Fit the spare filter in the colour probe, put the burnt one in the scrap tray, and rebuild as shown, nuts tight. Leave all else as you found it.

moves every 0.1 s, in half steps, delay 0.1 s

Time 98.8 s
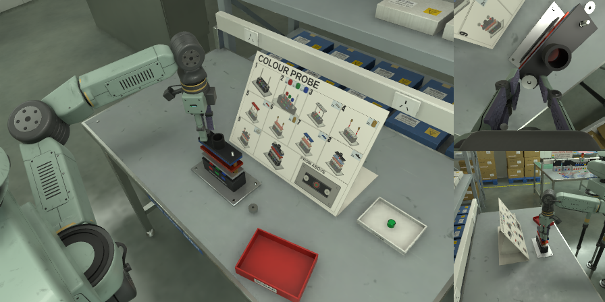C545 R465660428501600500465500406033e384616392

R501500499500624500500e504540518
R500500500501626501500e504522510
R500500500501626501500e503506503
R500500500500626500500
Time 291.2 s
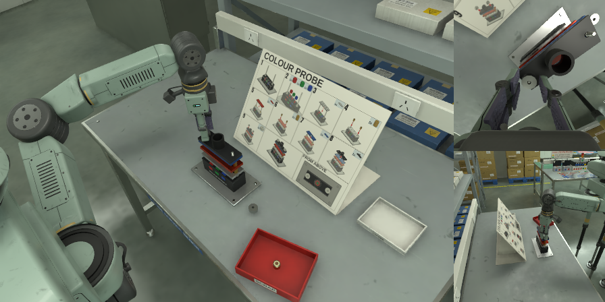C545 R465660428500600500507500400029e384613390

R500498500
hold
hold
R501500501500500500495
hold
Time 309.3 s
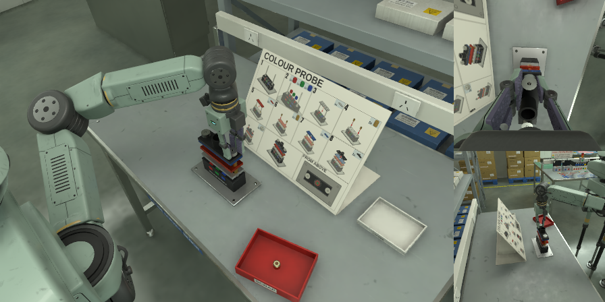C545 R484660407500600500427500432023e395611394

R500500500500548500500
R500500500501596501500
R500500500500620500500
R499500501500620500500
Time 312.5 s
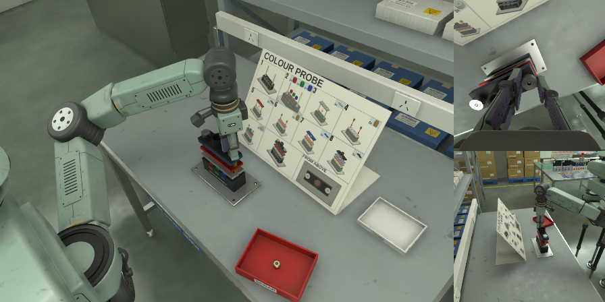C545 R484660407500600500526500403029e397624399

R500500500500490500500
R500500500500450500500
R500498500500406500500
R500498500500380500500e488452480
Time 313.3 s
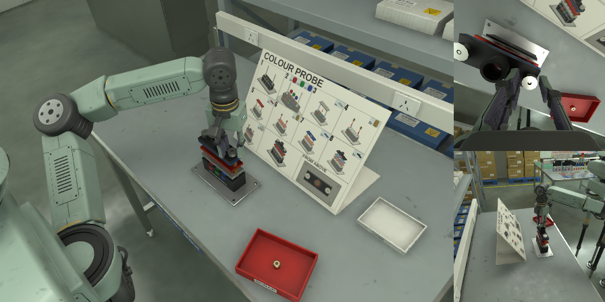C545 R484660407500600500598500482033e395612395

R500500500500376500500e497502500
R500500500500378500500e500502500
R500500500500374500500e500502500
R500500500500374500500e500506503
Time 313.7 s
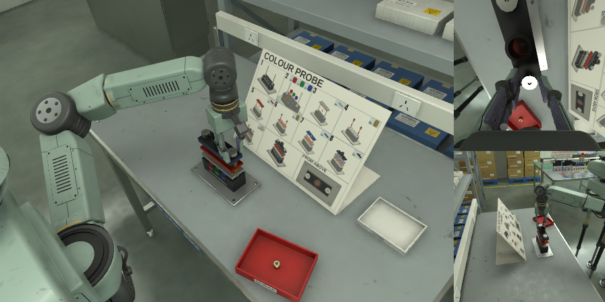C545 R484660407500600500577500564033e395612395

R500498500501374501500e499496499
R500500500501376501500e500498500
R500500500500374500500e500494497
R500500500501376499500e499504501
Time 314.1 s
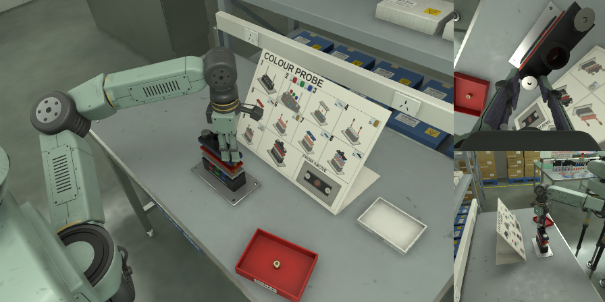C545 R484660407500600500498500600033e395612395

R500500500500376500500e499498499
R500500500500378500500e500500500
R499500501500376500500e499504501
R500500500500374500500e500500500
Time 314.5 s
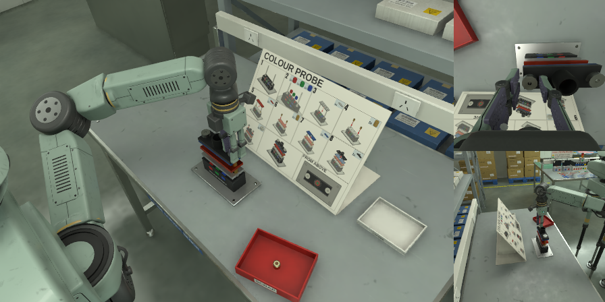C545 R484660407500600500421500561033e395612395

R500500500500376500500e500506503
R500500500500374500500e500494497
R500500500500374500500e500500500
R500500500500376500500e500494497
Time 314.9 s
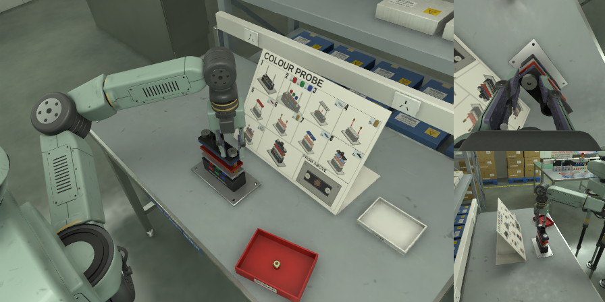C545 R484660407500600500401500488033e395612395

R501500499500374500500e501504501
R500500500500374500500
R500500500500384500487e500472486
R499500501500424500500
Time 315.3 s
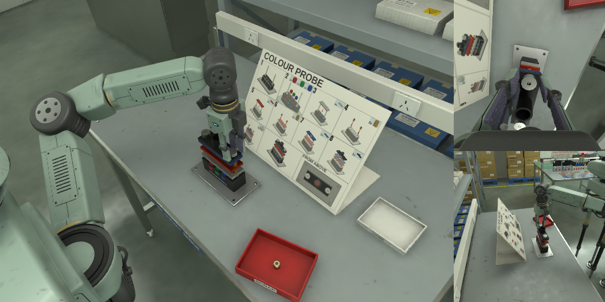C545 R484660407500600500457500410033e395609393

R500500500500470500500
hold
hold
hold
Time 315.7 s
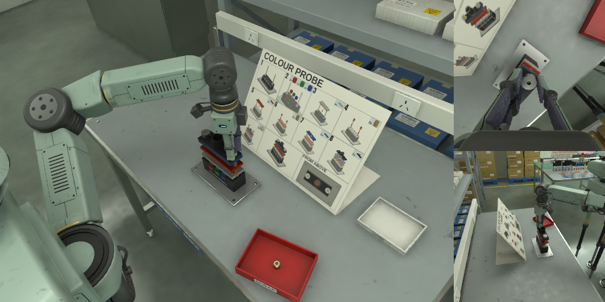C545 R484660407500600500479500402024e395608392

R500500500500510500495
R500500500500550500500
R500500500500594500500
R501500501500618500500
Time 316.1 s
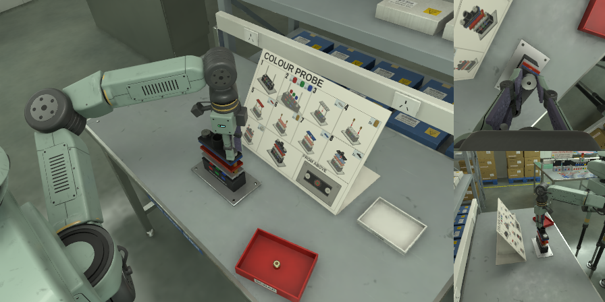C545 R484660407500600500465500406023e395609393

R501500501500622500500
R500500500500626500500e507554524
R500500500500624500500e506540517
R500500500499626499500e503514506
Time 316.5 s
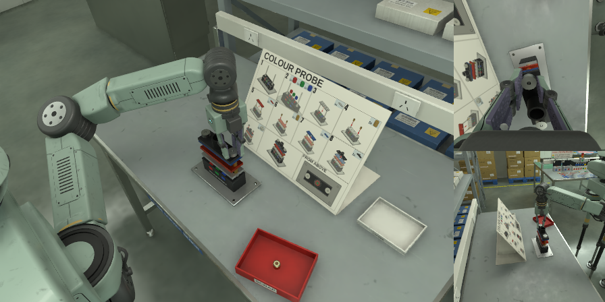C545 R483660407500600500403500476023e396621398

R501500499499626499500e501504501
R501500499500626500500e500498500
R501500499500624500500e501502501
R501500499500626500500e500500500
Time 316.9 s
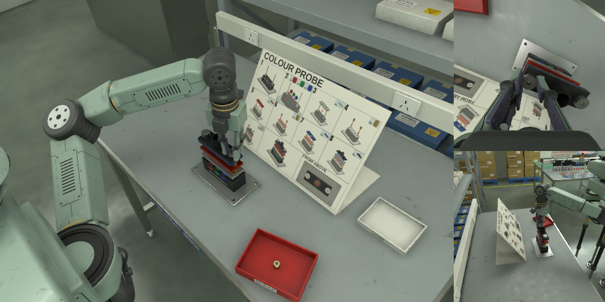C545 R484660407500600500420500560023e396621398

R501500499499626501500e501504501
R500500497499628501500e501496499
R500500497500628500500e500500500
R500500497500624500500e499496499
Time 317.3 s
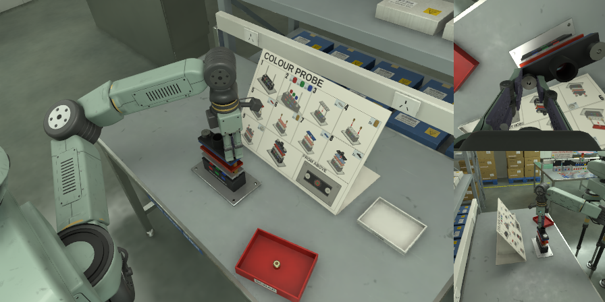C545 R484660407500600500497500600023e396621398

R499500499499626501500e500500500
R499500499499626501500e499498499
R499500499499624501500e500500500
R499500499499622501500e500498500
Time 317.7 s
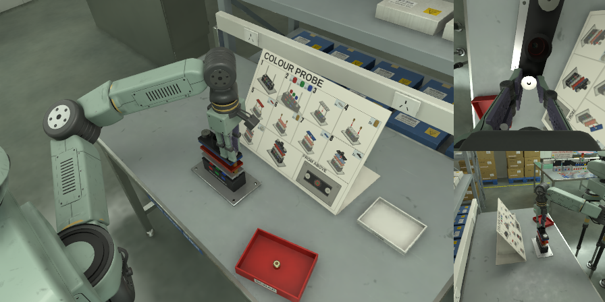C545 R484660407500600500577500564023e396621398

R499500499499624501500e501502501
R499500499499626501500e500500500
R499500499500626500500e501504501
R497500500500626500500e499496499
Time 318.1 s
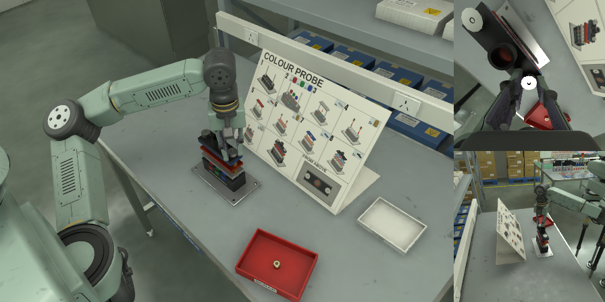C545 R484660407500600500598500481023e396621398

R499500501500624500500
R499500501501624501500e504510504
R500500500501616501500e504502501
R500500500500576500500
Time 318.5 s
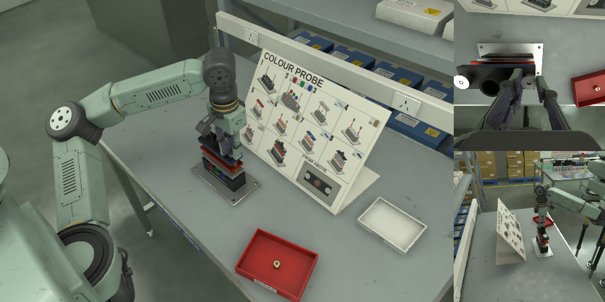C545 R484660407500600500548500412023e397623399

hold
hold
R500500500500500500500
R500500500500500500510
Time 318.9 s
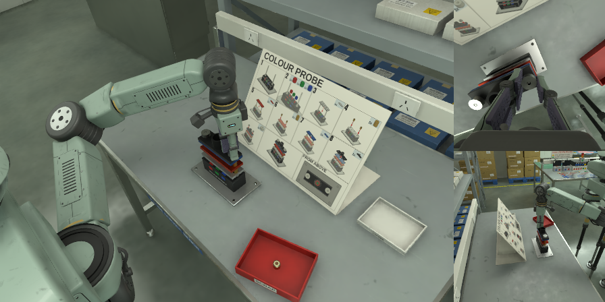C545 R484660407500600500526500404023e397623399

hold
hold
hold
R500500500500492500500
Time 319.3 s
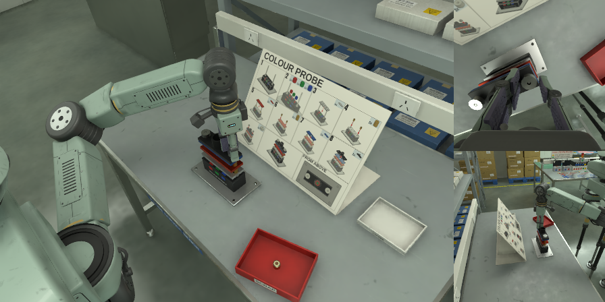C545 R484660407500600500526500404033e397623399

R500500500500450500500e496476490
R500500500500406500500
R499498501500380500500
R499498501500376500500
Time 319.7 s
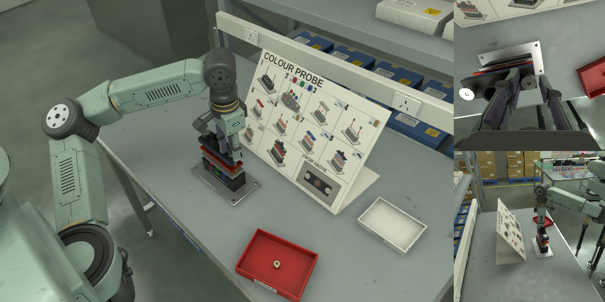C545 R484660407500600500565500424033e396617397

R500500500500374500500e496464484
R500500500500374500500e498480490
R500500500500376500500e500500500
R500500500500378500500e500500500
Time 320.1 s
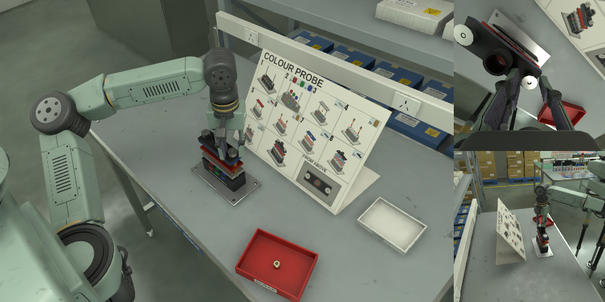C545 R484660407500600500600500503033e395612394

R500500500500376500500e500504503
R500500500500376500500e500502500
R500500500501376499500e499504501
R500500500500378500500e500506503
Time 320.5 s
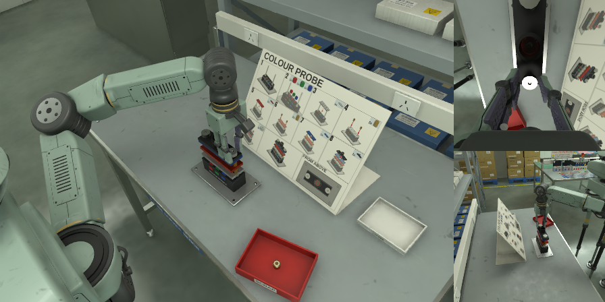C545 R484660407500600500561500580033e395613395

R500500500500374500500e500498500
R500500500500376500500e501498499
R500500500501374501500e499492496
R500500500500374500500e501504501
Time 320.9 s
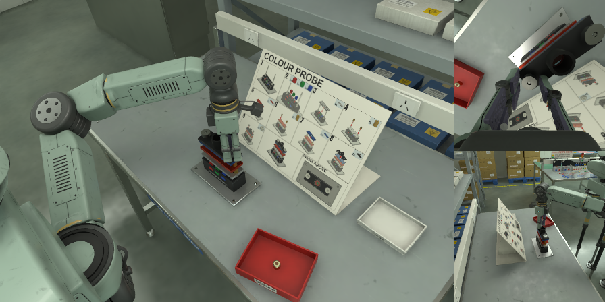C545 R484660407500600500476500597033e395612394

R500500500500374500500e500498500
R500500500500376500500e499504501
R500500500500376500500e501502501
R500500500500374500500e500502500
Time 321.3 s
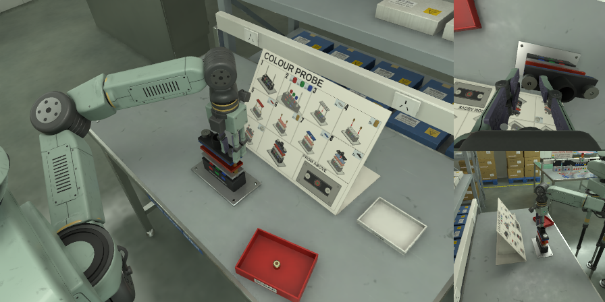C545 R484660407500600500409500542033e395613395

R500500500500376500500e501496499
R500500500500374500500e500494497
R500500500500374500500e501502501
R500500500500378500500e500494497
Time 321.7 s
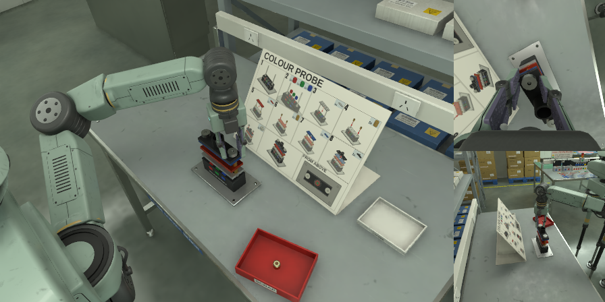C545 R484660407500600500410500456033e395612394

R500500500500374500500e500482492
R500500500500386500487e500490494
R500500500500424500500e501502501
R500500500500470500500
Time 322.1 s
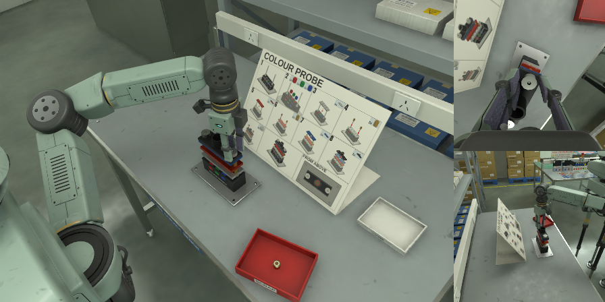C545 R484660407500600500473500404031e395611394

hold
hold
hold
R500500500500510500495
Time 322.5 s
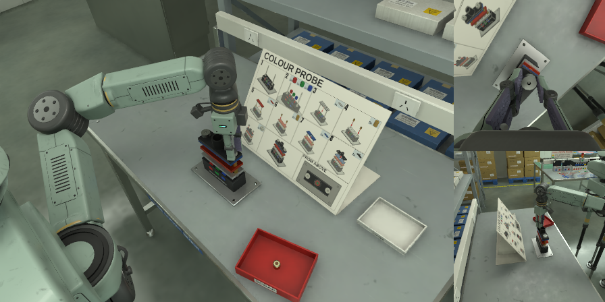C545 R484660407500600500479500402023e395611394

R500500500500550500500
R500500500500594500500
R500500500500618500500e509548523
R500500500500626500500
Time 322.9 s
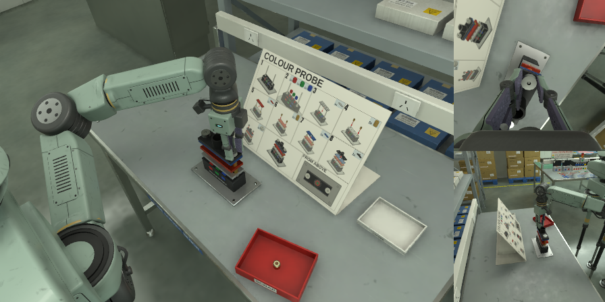C545 R484660407500600500439500421023e396617397

R500500500500626500500e506532514
R500500500500622500500e501510504
R500500500500622500500e500502500
R500500500500624500500e500500500
